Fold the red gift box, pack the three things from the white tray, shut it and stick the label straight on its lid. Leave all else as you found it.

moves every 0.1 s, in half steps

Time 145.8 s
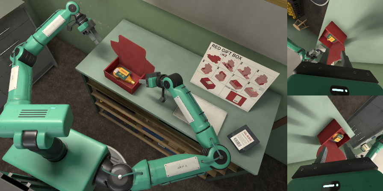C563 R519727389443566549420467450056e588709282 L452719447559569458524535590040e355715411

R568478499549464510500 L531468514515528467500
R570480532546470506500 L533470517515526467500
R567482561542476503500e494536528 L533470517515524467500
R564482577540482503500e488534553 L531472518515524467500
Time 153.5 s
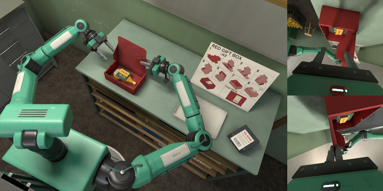C563 R514725418420533550447500415006e580728303 L468726427569551449559500580064e356732410

R483500483521502482500 L502516496523502482470
R480502476528500478500 L500520496528502478500
R480506478528500478500e510496479 L498518496530502478483
R482508479528500478500 L498518498530500478500
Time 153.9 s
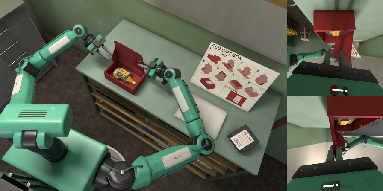C563 R511726415425534556447520417006e582728298 L468729426575549456559480578024e351737407

R482510477528500476500 L498518498530500478489
R480512476530498476500 L498518498530500478500e475524484
R482514479528498478500 L500516498528500478496
R482516479528498478500 L500516498528500478500
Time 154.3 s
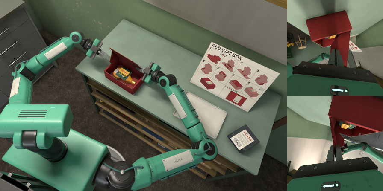C563 R507728410432532565453549426006e584728292 L468734426584544467553451570003e345743403

R481518480528498476500 L498518496530500478495
R483520481528498476500 L496516496530498478500
R483520481528498478500 L496518494528498478500
R485522483526498478500 L496518494528500480500
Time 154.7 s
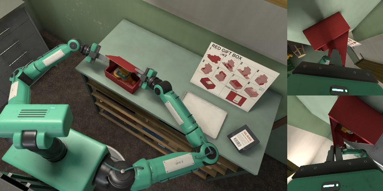C563 R505731407436529571461568438006e585730287 L467737425590537476544432559000e339750398

R485520485523498482500e503504488 L496518494525500482500
R489512489513498489500 L498510496515500489500
hold
R496502498
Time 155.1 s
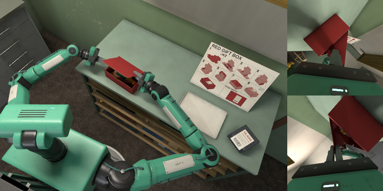C563 R503734405439526575469579448006e586729285 L466741424593531480536420548000e337754395

L502496498
R496502498500498498500 L498494500
L479484512498498504500e490480505
L460466521495496512500
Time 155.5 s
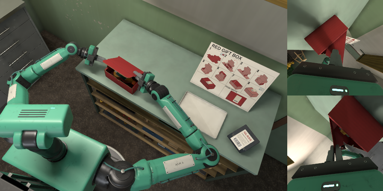C563 R503734405439526575470580448006e586729285 L463739426593533481538421549000e336753395

L463436507490490531500
L479412486484482551500
L499404468483480559500
L513412457483478559500
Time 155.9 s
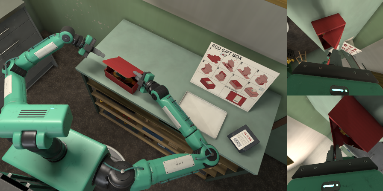C563 R503734405439526575470580448006e586730286 L460723424580558486554441561000e338732404

L539440443486480551500
L564464429487484543500e605420540
L576480420489486537500
L576486422489486535500
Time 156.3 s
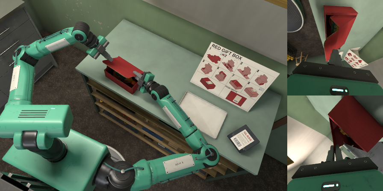C563 R503734405439526575470580448006e586730286 L474714408555583488561470574000e358714412

L568494431492488531500
L553508442492492523500
L523532458495496512500
L496554474498498504500
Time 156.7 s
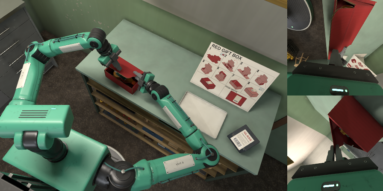C563 R503734405439526575470580448006e586730286 L483719397543589487560483578000e376708414

L479562480e472530502
Re498502504 L481564482e472532500
L498564500502500498500
L513560519506500496500
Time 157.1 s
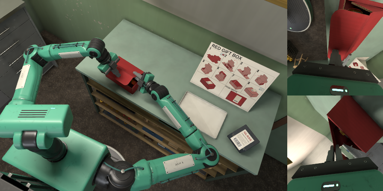C563 R503735405439527574472580448006e586730286 L481730395544589488559482578000e372714414

L523548534513500493500
L527532540519500487500
L523518534523500482500
R494496496502498502500 L514512523521500484500
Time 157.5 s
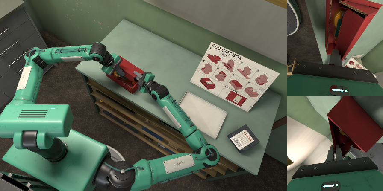C563 R503735405440527575471580448006e586730286 L486736402552586498557467575000e371719413

R491506491513498493500 L500520506
R487516487523498484500 L489530489500500500500
R485522485528498480500 L482532479487500509500
R487522485525496482500 L482526477481500515500
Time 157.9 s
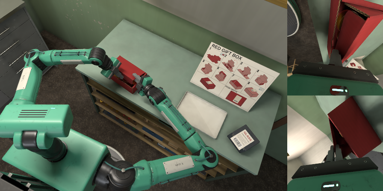C563 R502738403443521579481591462006e585733284 L484743399551586497558469576000e369722413

R489514489515496489500 L487514485487500511500
hold
hold
hold
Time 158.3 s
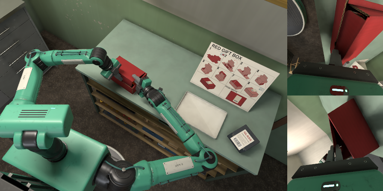C563 R502739403443519580484593466006e585735282 L483744398547588494559474577000e369723413

L490480495496500506500
L481464492491500513500
L486450501488500519500
L493448510486498525500
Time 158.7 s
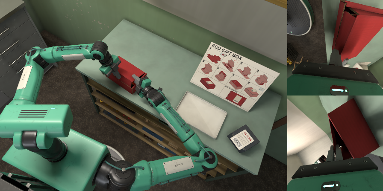C563 R501739403442519579484593466006e585735283 L481736398537592487561486578000e372718414

L499450514486498525500e548448504
L501458516488500523500
L508476523495500514500
L520494532
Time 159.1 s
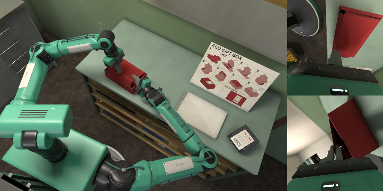C563 R501739403442519579484593466006e585735283 L483730402524595481561500579000e381709414

L525502536
L525506534
L515522519
L504534506
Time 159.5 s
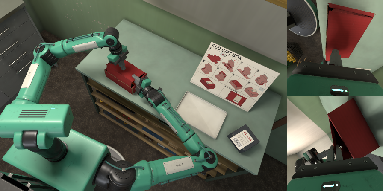C563 R501739403442519579484593466006e585735283 L487732408524595481561500579000e386710414

L498524500
L498506500
hold
hold
R498500498500500498510
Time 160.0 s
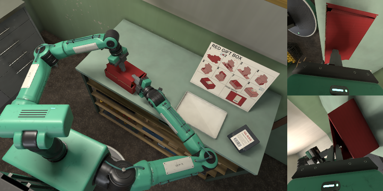C563 R501739403442519579484593466006e585735283 L487735408524595482561500579000e386712414

hold
hold
hold
R498498496
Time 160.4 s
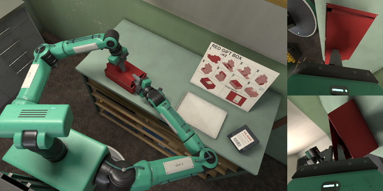C563 R501740402442519579485593466016e585735282 L487735409524595482561500579000e386712414

R507494483
R521490468
R530486454
R534484447
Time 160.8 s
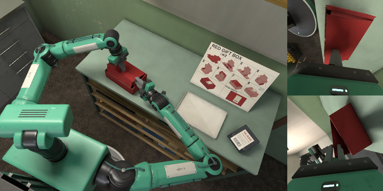C563 R507738395442519579485593466016e588731275 L487735409524595482561500579000e386712414

R532486448
R528488456 L496502496
R514490473 L494518494
L491536489
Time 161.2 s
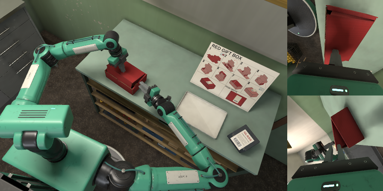C563 R512736387442519579485593466016e589726263 L487737408524595482561500579000e385712414

L491544491
R498500502 L492542495
L496534496
L498524498e496508500
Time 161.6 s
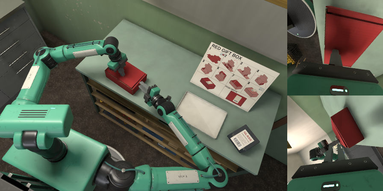C563 R512736388442519579485593466016e589726263 L486746407524595481561500579000e383718414

L498514498
hold
hold
hold
R505468488e503482490 L496486498
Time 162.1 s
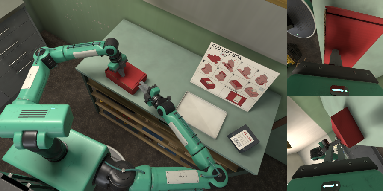C563 R512736388442519579485593466016e589726263 L486747407524595482561500579000e382718414

R516440477498502500503 L496474498
R541444457496508502500 L498460498
R565468439496514502500 L496456500
R580488430494516502500 L486454503500496502500
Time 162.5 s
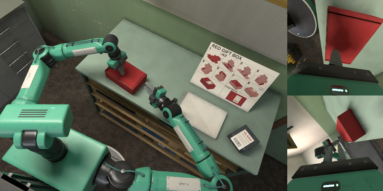C563 R519727381445521581483592465019e589720250 L486741407524595482561500579000e383714414

R582500430494518502503 L473458506502494504500
R582504432494518502500 L461470511504492506500
R584504430492518501500 L453482512503488508500
R584504430492518501500 L449490514503488508500
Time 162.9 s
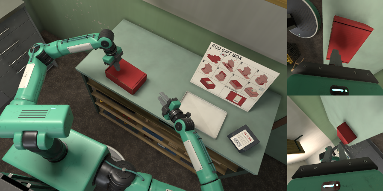C563 R540727364458525587476590463022e584712225 L478734409521597485556501583000e379710414

R584504430494520502504 L447492514505488508500
R584504432494520502500e454472418 L449492514505488508500e466486501
R586504430492518503500 L449492514503488508500e464482497
R584504430492518503500e453484432 L449494512503488508500e466488497
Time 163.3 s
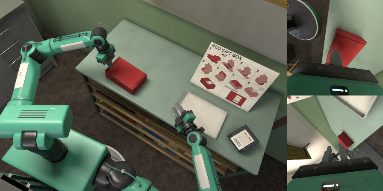C563 R559728349470529591469587462026e573705206 L468732412516598490548501588000e370707414

R586504428492520501504 L447494514503488510500
R582502430492518501500 L449490514503490508500
R582506432492518501500e459502455 L449494514503490508500
R586504430492520501500e461508459 L449492514505488508500
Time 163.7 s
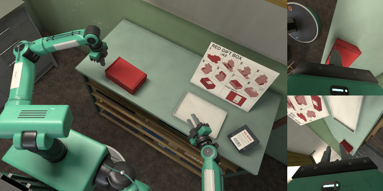C563 R578729333483534593462584462030e563703193 L457731415511599494540502592000e363706413

R586504430492518501504e465500465 L447492514505488510500e464474493
R584504430494518502500e468502473 L449492512505488508500e463462491
R584504432494520502500e474512474 L451494512503488508500e463460487
R586504432492520501500e479506482 L455494513503490508500
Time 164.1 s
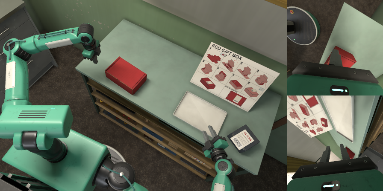C563 R597731318496538592455582464034e555705185 L446730418504600498531501595000e354699411

R585508434492520501500e487494491 L461494511504492506500
R585512444492520501500 L467496509502492504500
R582514454492520501503 L475496506502494504500
R581518460492520501500 L484496503
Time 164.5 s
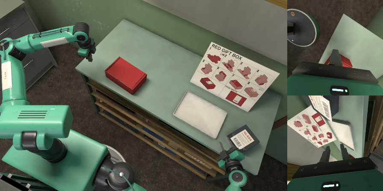C563 R613733307507543590450579466035e553703184 L440729420501600500526500597000e350697409

R581520466492520501500
R572518474492518501500
R558514478494514500500e517490515
R533508487496508500500e509492509
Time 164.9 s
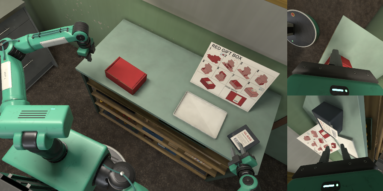C563 R632738299519549585444577469037e556702187 L439729420500600500525500597000e349697409

Re504492504
hold
hold
hold
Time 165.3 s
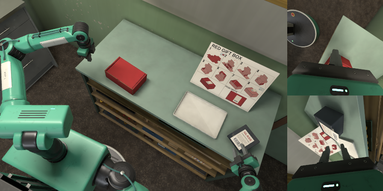C563 R633738299520549585443576469037e557701187 L439729420500600500525500597000e349697409

hold
hold
R501514512
R506532525500502500504
R508538529
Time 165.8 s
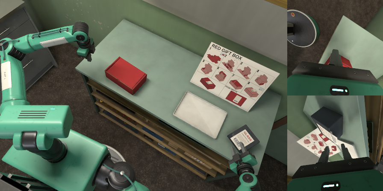C563 R634742302520549584443576469041e559702189 L438729420500600500525500597000e349697409

R508532525500502498494
R516516521
R523504516
R517498509
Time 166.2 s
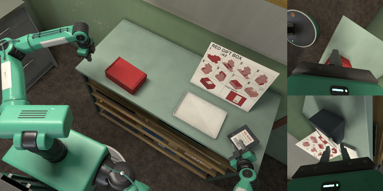C563 R638747307521549584443577470035e563704193 L439729420500600500525500597000e349697409

R504496502500500500478
R496488498
R498480498
hold
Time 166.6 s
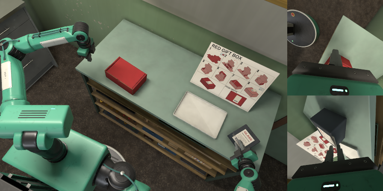C563 R639745307521549584443576470013e564704194 L439729420500600500525500597000e349697409

hold
R498496500
R498496500500500500488
hold
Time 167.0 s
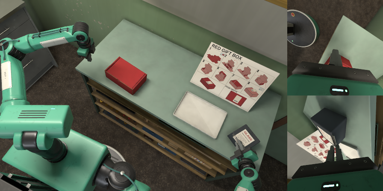C563 R639745307521549584443576469007e564704194 L439729420500600500525500597000e349697409

hold
hold
R494504498500500502500
hold
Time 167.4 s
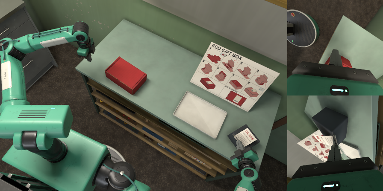C563 R639744307522548585444577471000e564704194 L439729420500600500525500597000e349697409

hold
R498490500
R504474502
R510456505
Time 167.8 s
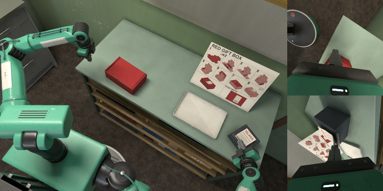C563 R640741307522549585443577470000e564703194 L439729420500600500526500597000e349697409

R511450507
R510442505
R502436504
R479432508500498500500
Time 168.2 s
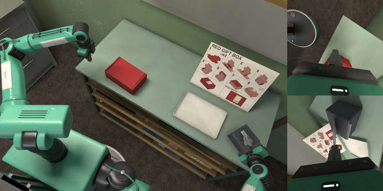C563 R641728309521549584443576470000e565702195 L439729420500600500525500597000e349697409

R457438517500496500500
R431456531500494500500e490478493
R412478543500492500500
R404488551502492500500
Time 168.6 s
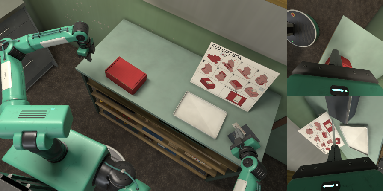C563 R626721316517550585444576467000e563698194 L439729420500600500525500597000e349697409

R406490553502492498500
R408492553500490500500
R407492555500490500500
R409494557500492500500
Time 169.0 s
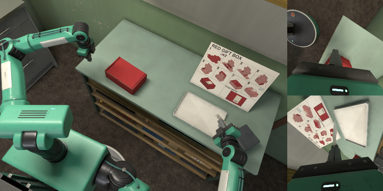C563 R609720327513549586447576464000e563695195 L439729420500600500525500597000e349697409

R407496559500492500500e518480525
R409498559500492500500
R411498559502492500500
R413498561502492500500
